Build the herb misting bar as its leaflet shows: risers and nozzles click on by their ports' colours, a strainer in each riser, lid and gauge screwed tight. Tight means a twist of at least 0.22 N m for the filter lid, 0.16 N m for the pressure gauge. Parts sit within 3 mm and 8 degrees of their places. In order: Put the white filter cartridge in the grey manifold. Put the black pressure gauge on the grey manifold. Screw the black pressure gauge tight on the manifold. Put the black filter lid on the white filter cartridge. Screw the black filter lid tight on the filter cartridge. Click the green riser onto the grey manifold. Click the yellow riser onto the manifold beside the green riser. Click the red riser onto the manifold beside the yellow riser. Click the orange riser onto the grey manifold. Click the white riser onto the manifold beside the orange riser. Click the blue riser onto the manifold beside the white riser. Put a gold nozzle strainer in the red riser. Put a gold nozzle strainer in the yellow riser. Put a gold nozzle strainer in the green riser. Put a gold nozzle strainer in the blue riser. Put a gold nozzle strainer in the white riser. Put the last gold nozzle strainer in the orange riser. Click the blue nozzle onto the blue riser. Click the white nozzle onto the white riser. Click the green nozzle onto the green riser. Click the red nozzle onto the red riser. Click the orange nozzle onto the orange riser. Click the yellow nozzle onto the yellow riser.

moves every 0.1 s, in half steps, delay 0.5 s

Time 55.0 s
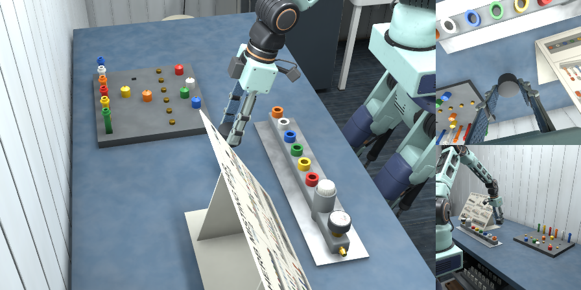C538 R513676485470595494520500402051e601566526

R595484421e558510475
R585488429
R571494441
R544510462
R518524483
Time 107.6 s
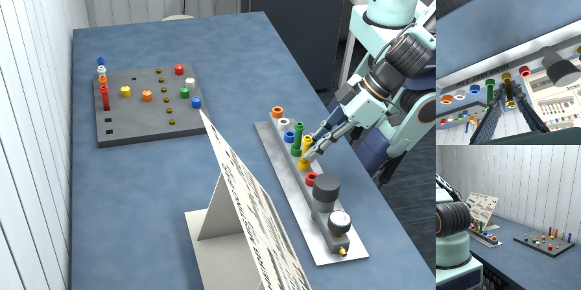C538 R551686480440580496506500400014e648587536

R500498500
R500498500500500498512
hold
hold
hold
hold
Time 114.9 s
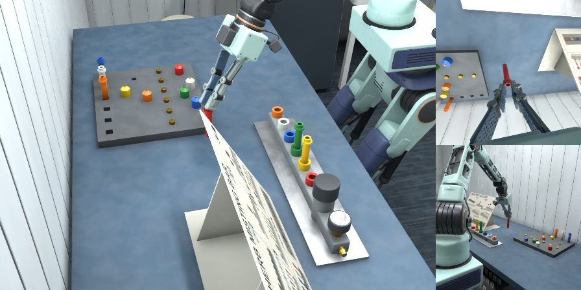C538 R504666497457587475550500413015e598562559

R605492433500486500500
R593496441500488498500
R579502450500490498500e542508486
R549514467e527510485
R521524486
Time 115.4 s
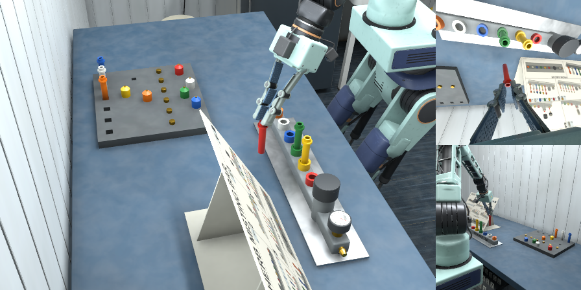C538 R531664481460587471559500419015e613560557

R505520497
hold
hold
hold
hold
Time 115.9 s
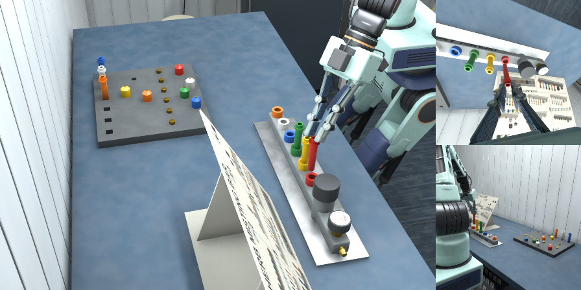C538 R551665468463587468565500424015e622562553

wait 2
R500506500
R500514500
R498518500
R498520500
R500522500
R500524500
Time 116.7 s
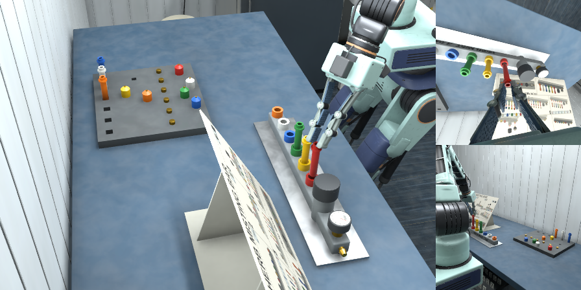C538 R551667468463587468566500424015e622562553

R500522500
R502524502
R502526502
R502524500502500498500
hold
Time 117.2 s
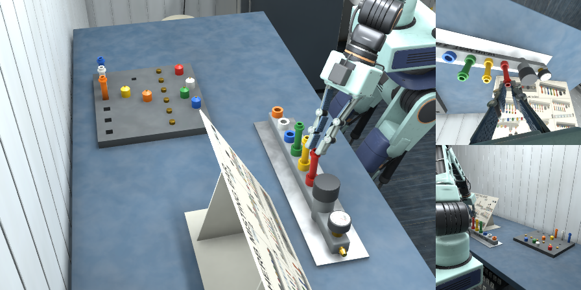C538 R551672468463587468565500424015e621564551

hold
R502512500
R502500500
R500498500
R498498500500500500512
R500498500500500500500
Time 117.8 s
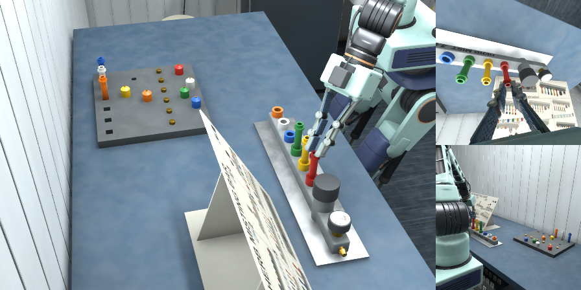C538 R551673468462586466566500424015e621564551

hold
hold
R500500500
hold
hold
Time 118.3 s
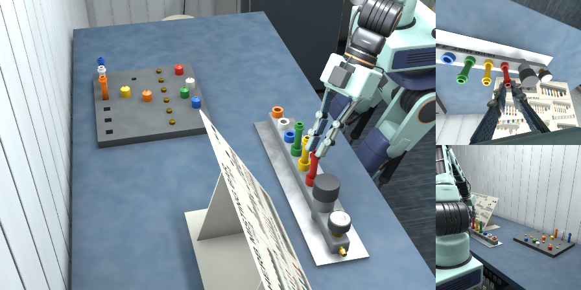C538 R551672468462587467565500424019e621564551

R493480505
R481464515500500500503
R452470535500504500500
R426490557500510500500
R407500569500512500500
R399504576500512500500
R395504579500512500500
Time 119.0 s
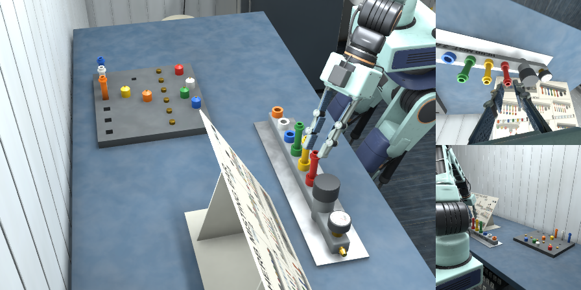C538 R549668469463587467565500424028e620562553

R397506578500512500500
R397506578500514500500
R397506578500514500500
R395506577500512500500
R397506578500512500500
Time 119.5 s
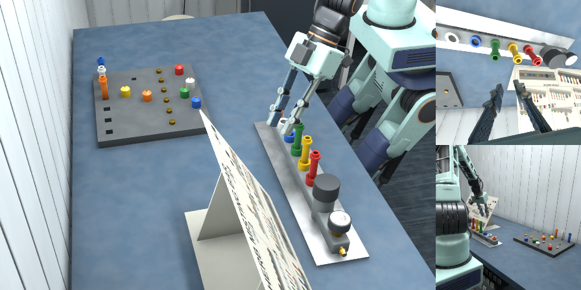C538 R525668488460587471557500418030e608559559

R397504578500512500500
R397506580502512502500
R397506578500514502500e445526512
R399506578500514500500
R399504578500512500500
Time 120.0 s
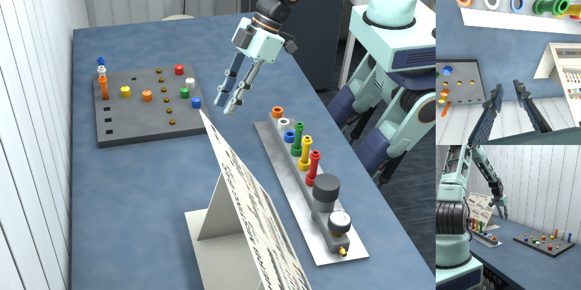C538 R497669509457587476547499412030e591561564

R397504578500512502500
R397504578500512502500
R397504576500512500500
R397504576500512500500
R399506576500512502500
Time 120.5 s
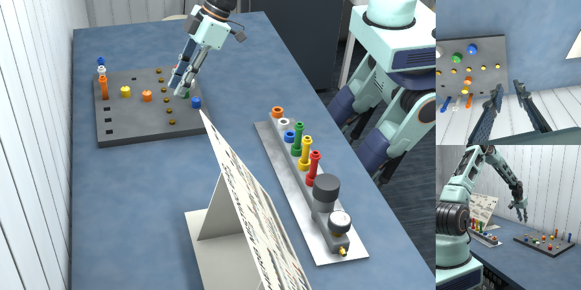C538 R468671530455587482536499407030e574569569

R409508568500512502500
R422510554500510502500
R445518530
R469524510
R486514499
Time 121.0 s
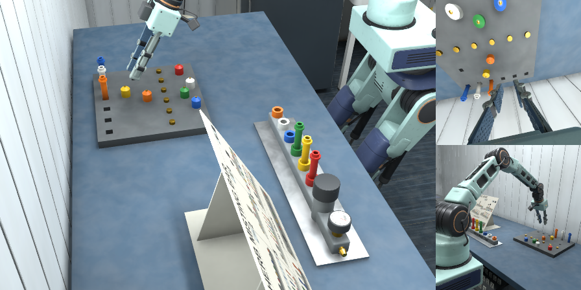C538 R443672549454588486526499404030e555583576

hold
R500498500
hold
R498502500
R493512496
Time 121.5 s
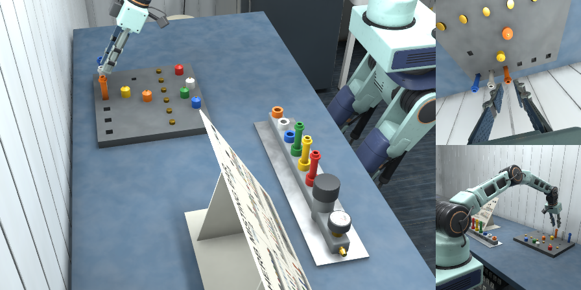C538 R427677559453587489521498402030e546597581

R488522498
R486524497
R488518498
hold
hold
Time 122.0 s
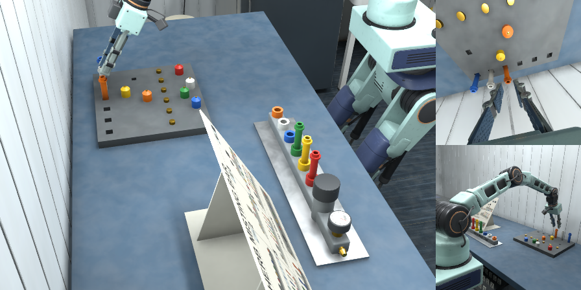C538 R427677559452587489521499402030e545598580

hold
R500500500500500500470
hold
hold
hold
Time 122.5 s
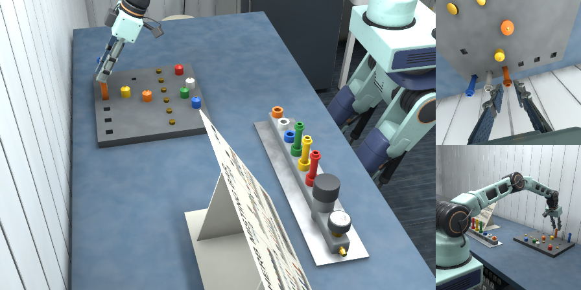C538 R424682558452587489521499402030e543603581

hold
hold
hold
hold
R500478500
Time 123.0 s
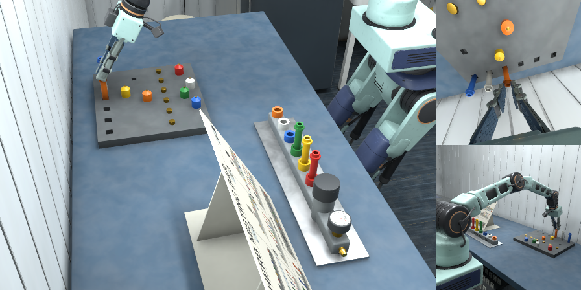C538 R424682558452587489521499402015e543603581

R504454499
R528436493
R556432486500502500500
R590452479
R615480474e592394465
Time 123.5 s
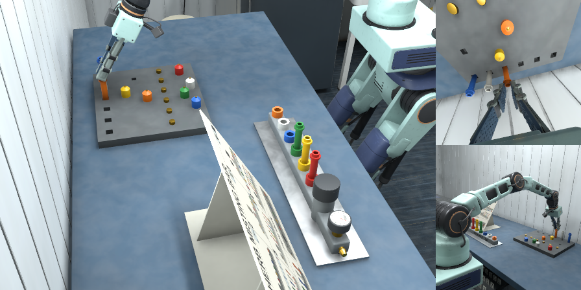C538 R424679558452587489521499402015e543602581

R624496471e596408468
R626496472e592422479
R624496471e591434485
R624496469e590442489
R626498470502502498500
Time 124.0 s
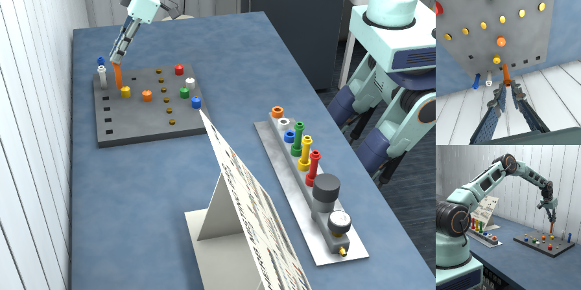C538 R446667553451586489520499402015e559578576

R624498471
R624496469
R625496467
R627496468
R624496469
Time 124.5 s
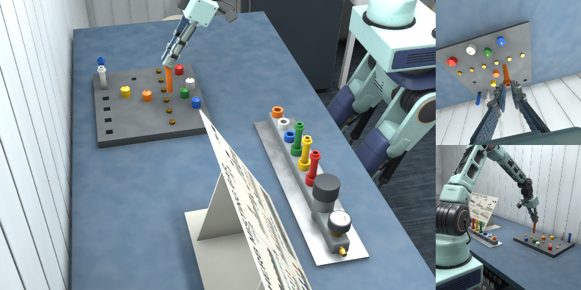C538 R480665545451586490520500402015e585560572

R620496471
R618498470500502498500e572482528
R609500473e559484530
R594502478
R560514483
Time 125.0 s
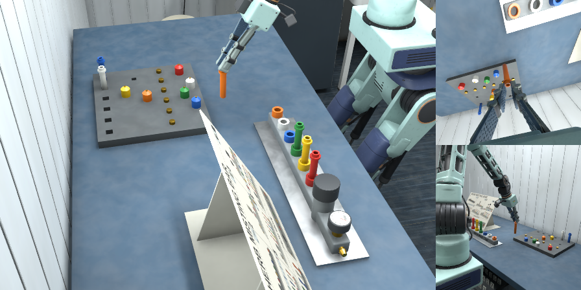C538 R515663537451586490520500402015e611551574

R526524491
R507520497
hold
R500500500
hold
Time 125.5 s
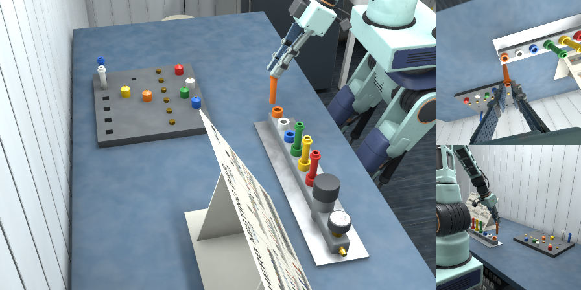C538 R538664531450586491519500402015e627548578

hold
hold
hold
hold
hold
R500506498
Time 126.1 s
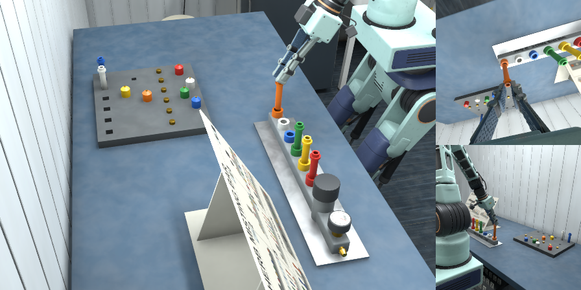C538 R539667531451587491519500402015e627548577

R500512498
R500516498
R500518500
R500522500
R500522500
R500520500
R502524500
R502526500
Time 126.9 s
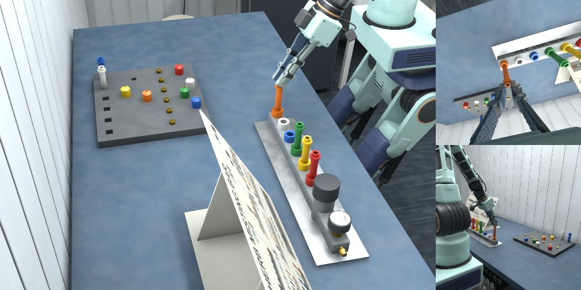C538 R539671531451587491519500402015e627550574

hold
hold
R502510502
R502500502
R502498500
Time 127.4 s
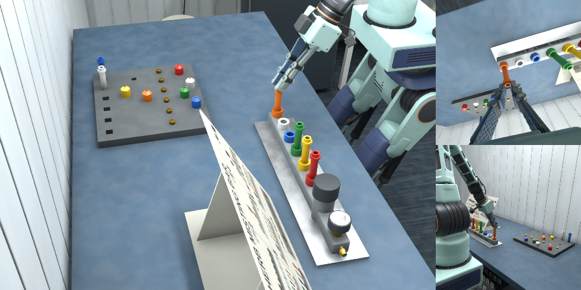C538 R539672531449586490519500402015e627551571

R502498500500500498512
hold
hold
hold
hold
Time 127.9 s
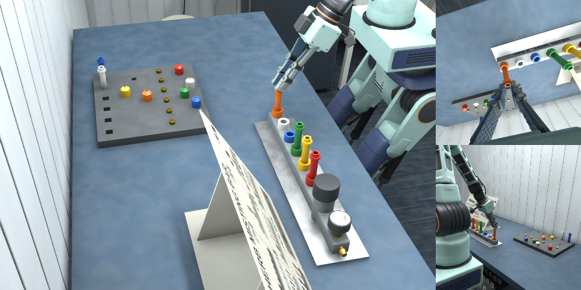C538 R539672531451587491519500402015e627550572

hold
R493480505
R480464508500500500503
R447472520
R415488530
R397500539
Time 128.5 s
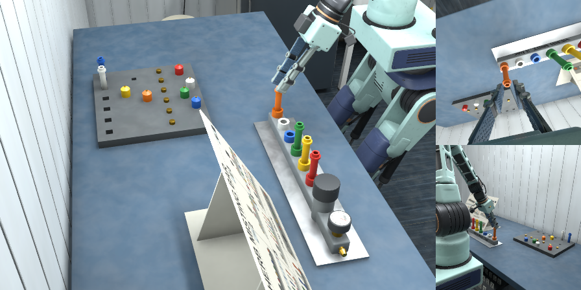C538 R539672531451587491519500402027e626550572

R390504542
R386506543
R383506544500498502500
R381506548
R381506548
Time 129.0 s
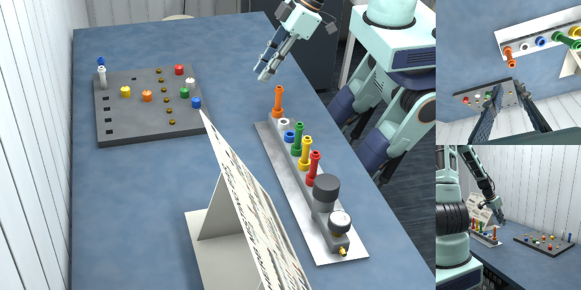C538 R522667537452587491519500402030e615549576

R383506546
R385506545
R383506544e418544512
R383508544
R383508544
